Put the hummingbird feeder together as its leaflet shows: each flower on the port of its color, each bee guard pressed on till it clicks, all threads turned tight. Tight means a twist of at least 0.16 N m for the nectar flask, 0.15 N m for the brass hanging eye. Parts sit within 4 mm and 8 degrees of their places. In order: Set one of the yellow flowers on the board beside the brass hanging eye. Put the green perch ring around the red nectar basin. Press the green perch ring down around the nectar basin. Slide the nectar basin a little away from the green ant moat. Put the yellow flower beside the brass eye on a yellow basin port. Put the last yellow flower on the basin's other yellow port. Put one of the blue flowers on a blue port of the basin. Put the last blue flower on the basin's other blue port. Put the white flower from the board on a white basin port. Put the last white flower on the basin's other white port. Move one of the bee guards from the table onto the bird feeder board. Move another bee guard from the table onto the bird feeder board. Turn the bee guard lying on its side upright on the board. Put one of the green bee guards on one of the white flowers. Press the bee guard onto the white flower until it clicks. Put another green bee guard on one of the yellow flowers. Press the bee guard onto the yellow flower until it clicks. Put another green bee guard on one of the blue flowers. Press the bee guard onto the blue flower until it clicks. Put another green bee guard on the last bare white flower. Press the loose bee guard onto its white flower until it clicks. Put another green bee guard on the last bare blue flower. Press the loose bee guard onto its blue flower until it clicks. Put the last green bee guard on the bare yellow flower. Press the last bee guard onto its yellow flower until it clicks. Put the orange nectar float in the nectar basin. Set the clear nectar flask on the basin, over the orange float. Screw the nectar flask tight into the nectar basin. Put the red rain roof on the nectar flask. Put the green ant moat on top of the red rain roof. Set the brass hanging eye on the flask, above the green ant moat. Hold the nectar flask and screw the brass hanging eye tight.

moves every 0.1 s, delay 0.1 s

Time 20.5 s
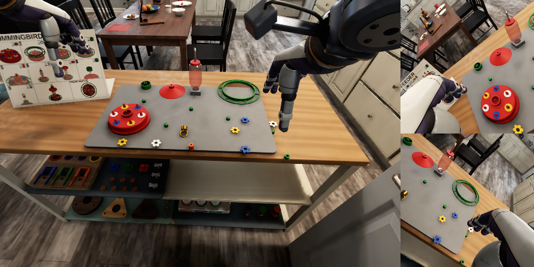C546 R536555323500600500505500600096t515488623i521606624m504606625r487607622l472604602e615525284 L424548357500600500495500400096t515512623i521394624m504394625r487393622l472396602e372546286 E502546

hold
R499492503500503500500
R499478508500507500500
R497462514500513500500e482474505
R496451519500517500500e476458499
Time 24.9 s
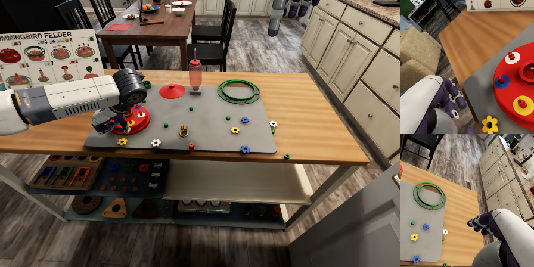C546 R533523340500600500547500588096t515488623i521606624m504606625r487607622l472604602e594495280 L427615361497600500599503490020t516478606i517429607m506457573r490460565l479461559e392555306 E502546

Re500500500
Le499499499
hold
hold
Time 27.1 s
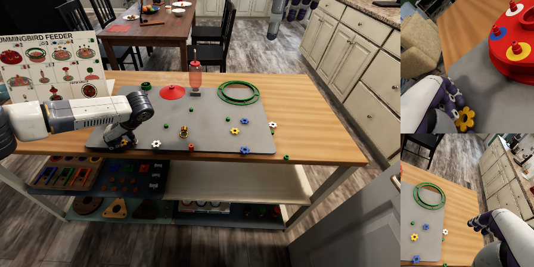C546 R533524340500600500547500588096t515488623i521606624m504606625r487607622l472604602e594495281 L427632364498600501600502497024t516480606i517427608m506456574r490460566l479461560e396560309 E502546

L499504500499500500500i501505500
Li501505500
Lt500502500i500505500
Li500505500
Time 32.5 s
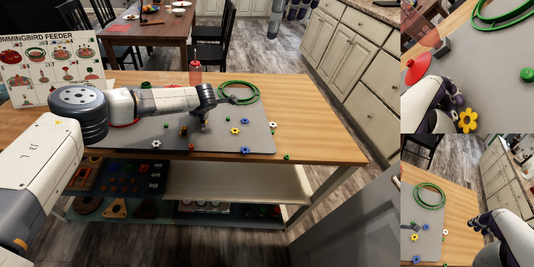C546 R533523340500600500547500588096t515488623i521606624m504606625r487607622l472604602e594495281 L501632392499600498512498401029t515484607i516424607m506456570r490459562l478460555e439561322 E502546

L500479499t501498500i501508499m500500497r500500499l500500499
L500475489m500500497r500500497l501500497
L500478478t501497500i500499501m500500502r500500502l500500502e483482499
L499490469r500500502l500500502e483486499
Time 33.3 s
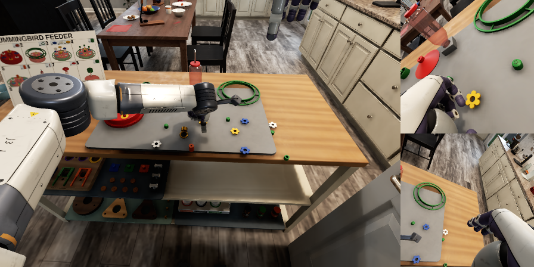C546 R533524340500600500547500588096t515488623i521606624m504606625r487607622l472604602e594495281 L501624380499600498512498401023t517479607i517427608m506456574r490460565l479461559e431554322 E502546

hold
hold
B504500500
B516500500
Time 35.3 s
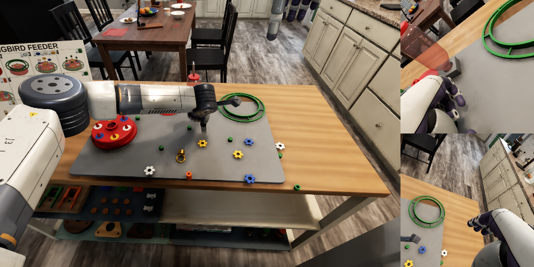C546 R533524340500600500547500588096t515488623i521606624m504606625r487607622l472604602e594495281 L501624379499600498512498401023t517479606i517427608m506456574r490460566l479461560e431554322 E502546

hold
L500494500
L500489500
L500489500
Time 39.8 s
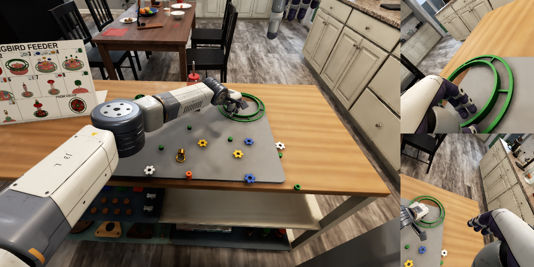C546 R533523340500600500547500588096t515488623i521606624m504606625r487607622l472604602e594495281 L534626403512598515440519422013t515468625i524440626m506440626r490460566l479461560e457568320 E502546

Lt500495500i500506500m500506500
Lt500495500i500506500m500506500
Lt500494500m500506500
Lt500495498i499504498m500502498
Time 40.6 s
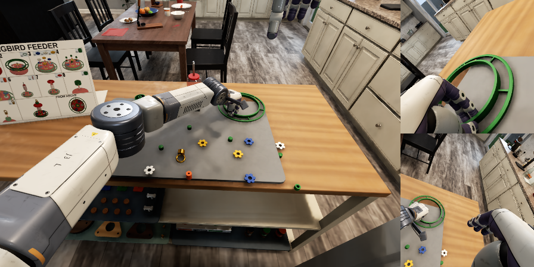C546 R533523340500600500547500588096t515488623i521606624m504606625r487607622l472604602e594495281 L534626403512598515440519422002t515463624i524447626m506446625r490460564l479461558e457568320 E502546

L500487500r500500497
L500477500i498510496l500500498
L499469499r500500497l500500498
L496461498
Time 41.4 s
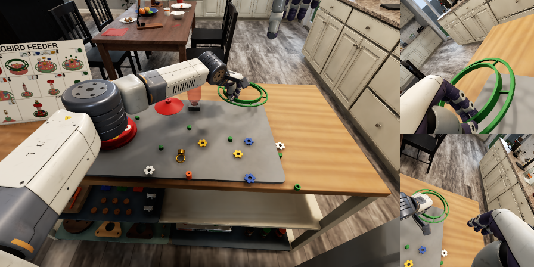C546 R533523340500600500547500588096t515488623i521606624m504606625r487607622l472604602e594495281 L531603401512598516439520424001t515463624i524447626m507446625r490460558l478459553e448558322 E502546

L484445494500503499500
L482446493e478474499
L480448492501503500500r500498499e476472497
L478449491
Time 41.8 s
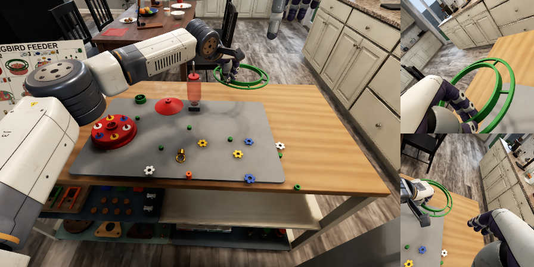C546 R533524340500600500547500588096t515488623i521606624m504606625r487607622l472604602e594495281 L524580398514598516436521426001t515463624i524447626m507446625r490458556l478459551e437545322 E502546

L475451490501502499500
L471452488500502499500
L466456487500503499500
L462461485500503499500
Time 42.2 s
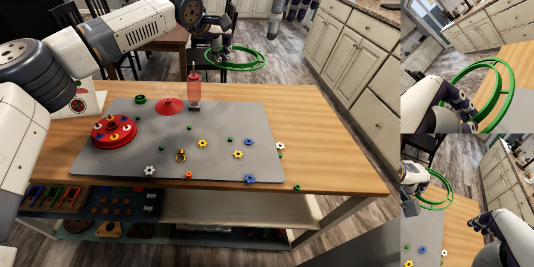C546 R533524340500600500547500588096t515488623i521606624m504606625r487607622l472604602e594495281 L515563395515597517435523428001t515463624i524447626m507446625r490457556l478459551e429539320 E502546

L457467483501502499500e459488487
L454475481501502499500e456491484
L450483480500502499500e453498481
L448493480500503499500e453505479
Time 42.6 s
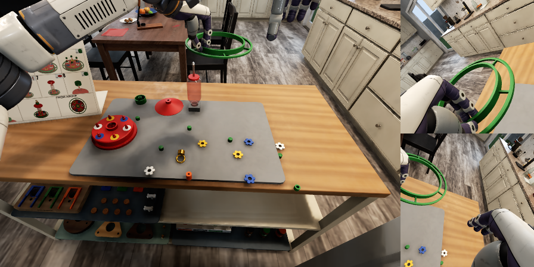C546 R533524340500600500547500588096t515488623i521606624m504606625r487607622l472604602e594495281 L496551387517597518433525430001t515463624i524447626m507446625r490457556l478459551e409535314 E502546

L447502480
L448510480500503500500
L449516479
L451521480500503499500
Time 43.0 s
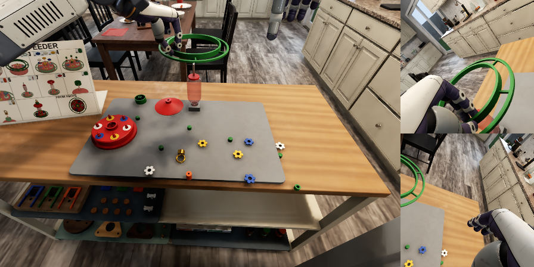C546 R533524340500600500547500588096t515488623i521606624m504606625r487607622l472604602e594495281 L478552380518597518431525432001t515463624i524447626m507446625r490457556l478459551e395538307 E502546

L453525481
L454528482500503499500e464518466
L455530482e466516463
L456532482501502499500e470517464
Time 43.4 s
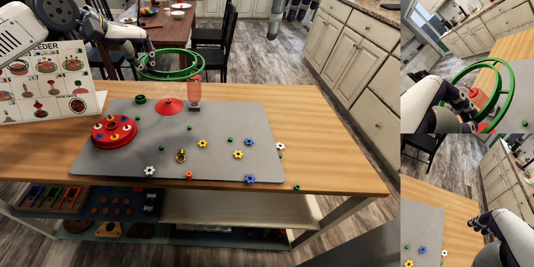C546 R533524340500600500547500588096t515488623i521606624m504606625r487607622l472604602e594495281 L460562373520596518429527435001t515463624i524447626m507446625r490457556l478459551e380546295 E502546

L457534482501502499500e473518463
L458535483500503499500t504482493e477514464
L459538484500503499500
L461537485
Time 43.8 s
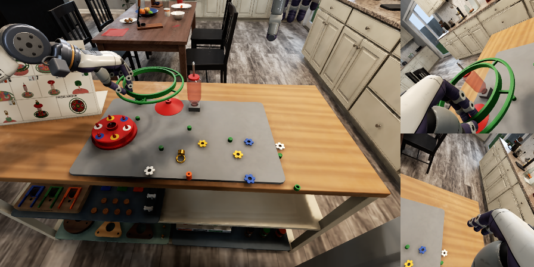C546 R533524340500600500547500588096t515488623i521606624m504606625r487607622l472604602e594495281 L443576366521596518427528437001t515463624i524446626m507446625r490457556l478459551e369552280 E502546

L461538484501502499500
L461539484501502499500
L461540484501503499500
L462540485
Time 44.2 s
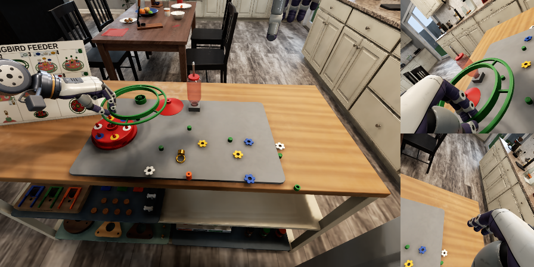C546 R533524340500600500547500588096t515488623i521606624m504606625r487607622l472604602e594495281 L428591360523595519426530440001t516462624i524446626m507446625r490457556l478459551e362556267 E502546

L462541485500502500500
L465539486500502500500
L468537488500502500500
L477528491501502499500
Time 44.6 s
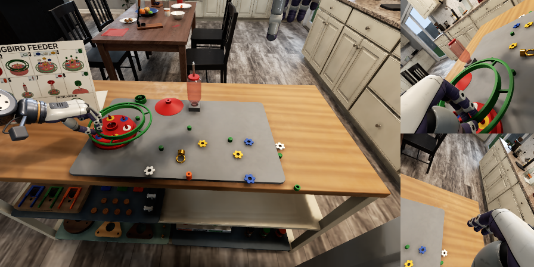C546 R533524340500600500547500588096t515488623i521606624m504606625r487607622l472604602e594495281 L414606355524595518424530442001t516462624i524446626m507446625r490457556l478459551e359557258 E502546

L488514495
hold
L500500500500500501500
hold
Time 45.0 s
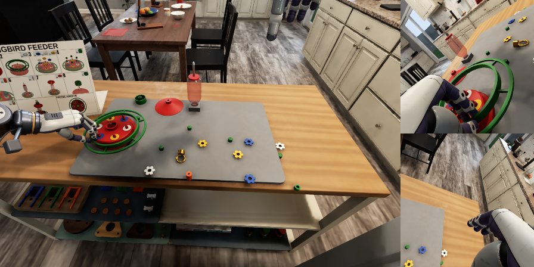C546 R533524340500600500547500588096t515488623i521606624m504606625r487607622l472604602e594495281 L409611353525595519424531443001t516462624i524446626m507446625r490457556l478459551e359558255 E502546

hold
L495501507499500500500
L491502513498501500500
L487503518498501500500
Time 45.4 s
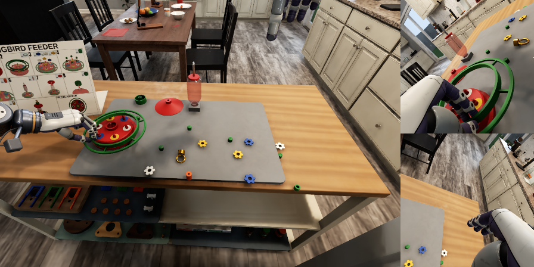C546 R533524340500600500547500588096t515488623i521606624m504606625r487607622l472604602e594495281 L408612355524595518424530443001t516462624i524446626m507446625r490457556l478459551e359558256 E502546

L487504518498501500500
L486504519498500501500
L487504518498500501500e506502518
L489505515e505502515
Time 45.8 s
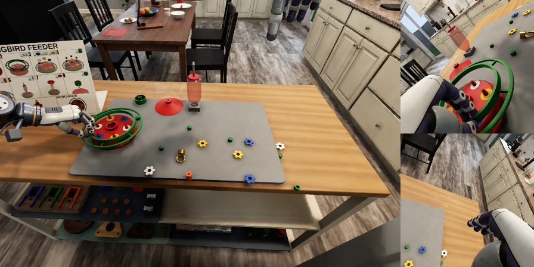C546 R533524340500600500547500588096t515488623i521606624m504606625r487607622l472604602e594495281 L403613362524596515423528443001t516462624i524446626m507446625r490457556l478459551e361561263 E502546

L492507511499500500500
L496510506
L497511502t502482493i498509496m498509495
L499512499
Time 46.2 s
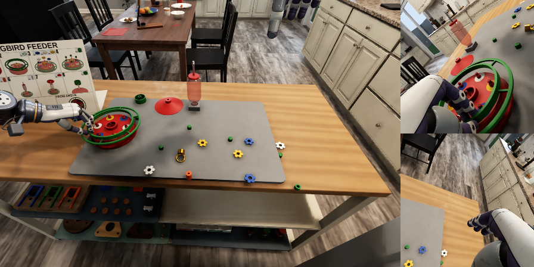C546 R534523340500600500547500588096t515488623i521606624m504606625r487607622l472604602e594495281 L400615365524596513423527442001t516462624i524446626m507446625r490457556l478459551e363561268 E502546

L499511498
L500507498
hold
Lt502483494m500508497
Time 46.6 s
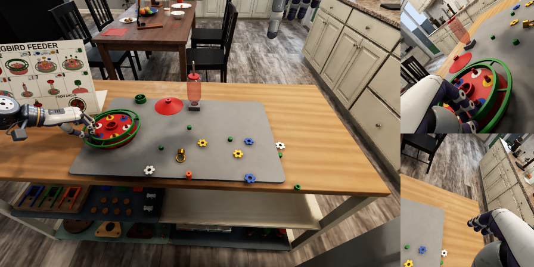C546 R533523340500600500547500588096t515488623i521606624m504606625r487607622l472604602e594495281 L400618365524596514423528442001t515462624i524446626m505446625r490457556l478459551e363563268 E502546

L500503500
hold
Lt501491497i499505498m500504498
Lt500499500i500499500m499500500
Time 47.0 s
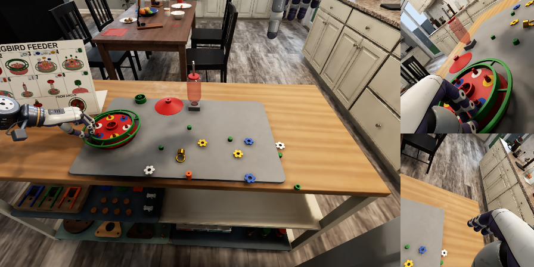C546 R533523340500600500547500588096t515488623i521606624m504606625r487607622l472604602e594495281 L400618365524596514423528442001t515462624i524446626m506446625r490457556l478459551e363563268 E502546

Lt500502500i500498500m500498500
Lt500504500i500496500m500496500
Li500496500m500495500
hold
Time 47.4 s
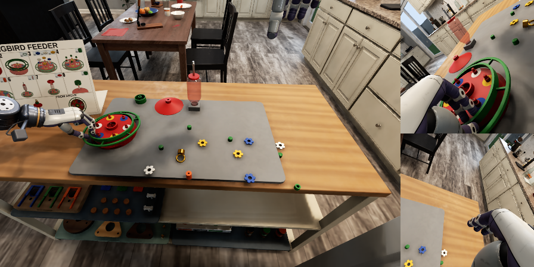C546 R533523340500600500547500588096t515488623i521606624m504606625r487607622l472604602e594495281 L400619365524596514423527442007t515466624i524443626m506445624r490457556l478459551e363563268 E502546

Lm500496501
Lm500496502
L500501499
L500501498
L499497498m500497502
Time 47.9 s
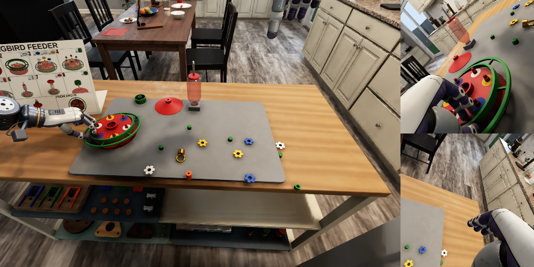C546 R533523340500600500547500588096t515488623i521606624m504606625r487607622l472604602e594495281 L400619365524596514423527442011t515467624i524440626m505441625r490457556l478459551e363563268 E502546

L500489498
L500481499
L500477500i500499500m500500499r500500503l500500503
L500481500m501500499r500501504l500501503
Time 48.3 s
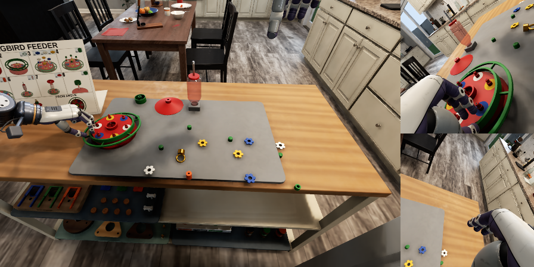C546 R533523340500600500547500588096t515488623i521606624m504606625r487607622l472604602e594495281 L400614364524596514423527442012t515467624i524440626m505439626r490457556l478459551e363561267 E502546

Lr500502507l501502506
L500497500r500501504l500501504
Lr500499504l500500503
Lr500500502l500500502
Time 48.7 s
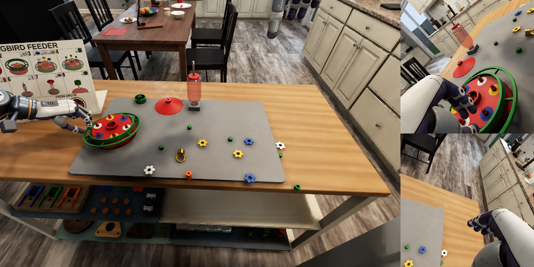C546 R533523340500600500547500588096t515488623i521606624m504606625r487607622l472604602e594495281 L400610364524596514423527442013t515467624i524439626m506439625r490459562l478460557e362560266 E502546

L501499500500499500500r500500502
L506496497500490501500
L512492494501480501500r500501501l501500501
L517491492502476501500r500501501
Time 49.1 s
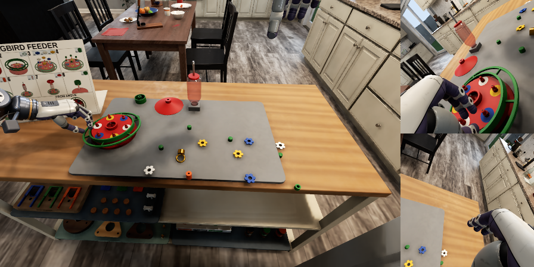C546 R533523340500600500547500588096t515488623i521606624m504606625r487607622l472604602e594495280 L401610364522596515427526436013t515467624i524439626m506439625r490459564l478460558e362560265 E502546

L517493491502477500500r500501501
L517495492501478500500l500501501
L516497493501479500500r500500501
L517497494501480500500
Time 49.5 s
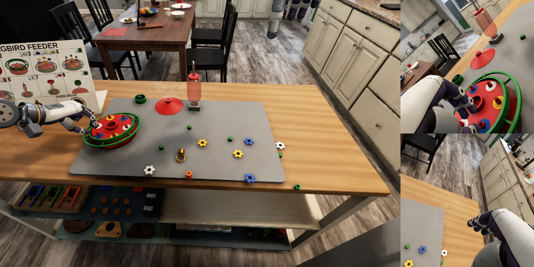C546 R533523340500600500547500588096t515488623i521606624m504606625r487607622l472604602e594495281 L408607361514596524453528416013t515467624i524439626m506439625r490460566l479461560e359555255 E502546

L516499493501480500500
L516499494502480500500
L517500493502478500500
L520500493502474500500
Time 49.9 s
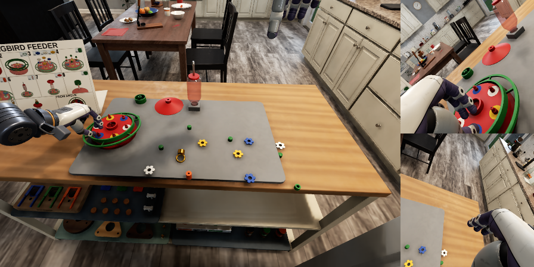C546 R533523340500600500547500588096t515488623i521606624m504606625r487607622l472604602e594495281 L414607358507596528476529407013t515467624i524439626m506439625r490460566l479461560e358556254 E502546

L524501492502469500500
L527502491503464501500
L529504490503462501500
L527506491503464501500
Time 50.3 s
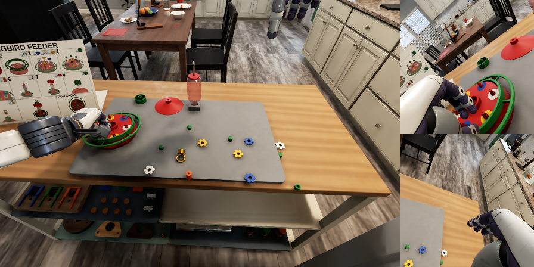C546 R533523340500600500547500588096t515488623i521606624m504606625r487607622l472604602e594495281 L423607354494595532518532407013t515467624i524439626m506439625r490460566l479461560e363562267 E502546

L523508492502468501500
L514507495500479501500
hold
hold
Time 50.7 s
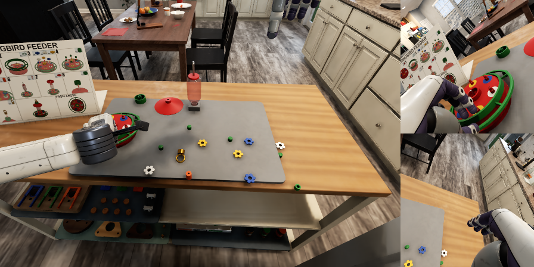C546 R533523340500600500547500588096t515488623i521606624m504606625r487607622l472604602e594495280 L429609352484594531544534417013t515467624i524439626m506439625r490460566l479461560e371569281 E502546

hold
hold
L499507502
L498514504
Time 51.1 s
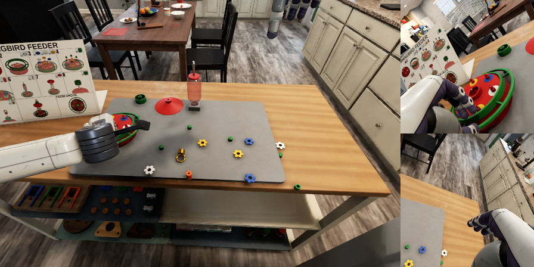C546 R533523340500600500547500588096t515488623i521606624m504606625r487607622l472604602e594495281 L429609352484594530544534417013t515467624i524439626m506439625r490460566l479461560e372570282 E502546

L497518505
L497517504
L498513504
L499510503
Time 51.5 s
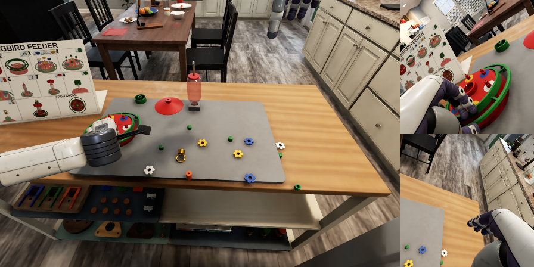C546 R533523340500600500547500588096t515488623i521606624m504606625r487607622l472604602e594495281 L428616354484594530544534417013t515467624i524439626m506439625r490460566l479461560e372572282 E502546

L499506502
hold
hold
hold
Lt500496500i500506499m500504500
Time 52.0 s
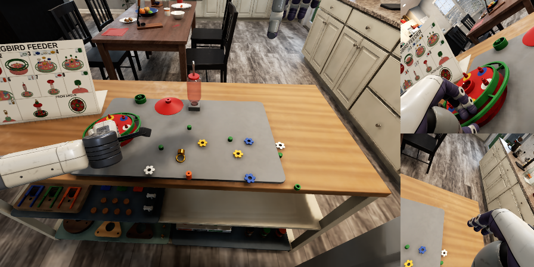C546 R533523340500600500547500588096t515488623i521606624m504606625r487607622l472604602e594495281 L428618354484594530544534417013t515467624i524439626m506440625r490460566l479461560e372573282 E502546

L500500500
Lt500496500i499506500m500504500
Lt500501500m500504500
Lt500501500i499499500m500504500
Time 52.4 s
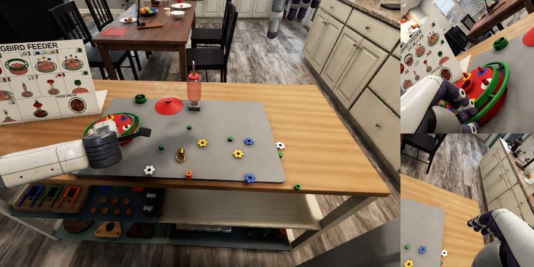C546 R533523340500600500547500588096t515488623i521606624m504606625r487607622l472604602e594495281 L428618354484594530544534417006t515465625i524444626m506444625r490460566l479461560e372573281 E502546

Lm500504500
Lt500497499i500502499m500500499
Lt500492498i500506499m500501499r500500499l500499499
Lt501488496i499508498m500503498r500500497l501500497
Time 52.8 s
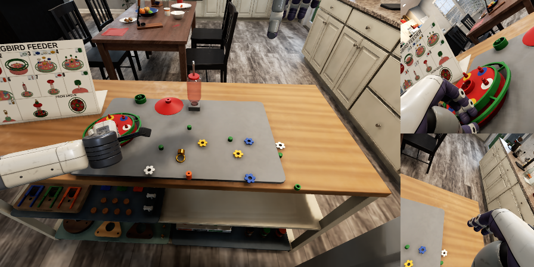C546 R533523340500600500547500588096t515488623i521606624m504606625r487607622l472604602e594495281 L428618354484594530544534417004t515465624i523445625m506447624r490460566l479461560e372573281 E502546

Lt500493498i499504499m500501500l501500497
L500501500r500500497l501500497
L501504499r500500497
L502507497l500499498
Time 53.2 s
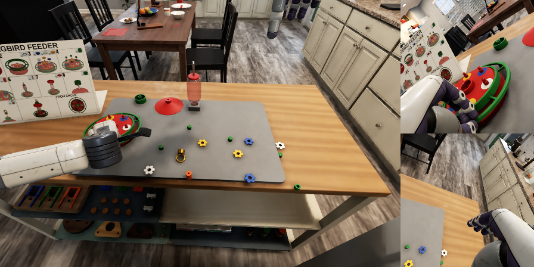C546 R533523340500600500547500588096t515488623i521606624m504606625r487607622l472604602e594495281 L428618354484594530544534417000t515462624i523448625m506448624r490460563l479461556e372573282 E502546

L502511495m500501500r500499498
L502513494t501496499
L503513493t501495499i500502499m500502499r499499499l500499499
L505510492t500500502i501501501m500501501r500501506l500501505
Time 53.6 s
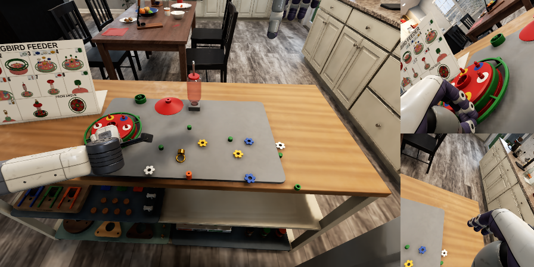C546 R533523340500600500547500588096t515488623i521606624m504606625r487607622l472604602e594495281 L429623352484594530544534417000t515459623i523449625m506448624r490459560l479460555e373575281 E502546

L507507489t500500502r500501506
L508504486t500498501e502501501
L509501484t500496499i499503499m500502499r500500501l500500501
L508500485t501491497i499504498m500505498r500500498l500500498
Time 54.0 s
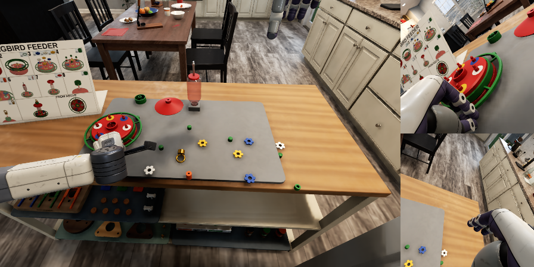C546 R533524340500600500547500588096t515488623i521606624m504606625r487607622l472604602e594495281 L431625348484594530544534417000t515459625i524449626m506449626r490460566l479461560e373577281 E502546

Lr500500497l501500497
L502500497t500496498i499502499m500502499r500500497
L500500500t500497499m499502499r500500497l501500497
Lt500496499r500499498l500499498
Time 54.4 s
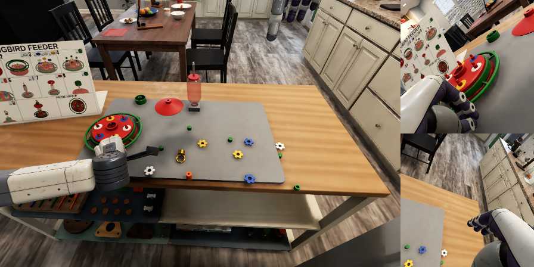C546 R533524340500600500547500588096t515488623i521606624m504606625r487607622l472604602e594495281 L433625345484594530544534417000t515458624i524450625m507450625r490460563l479461557e374577281 E502546

R500500500 L499499501
L496487507497503499500t500503500i501496501m500495501l500500501
L491473516493506498500t500517501i503482502m501482501r500500502
L483463531489509496500t500527500i501470501m500471501r500501503l500501504
L476464543487511495500t500525499i501476499m500475499
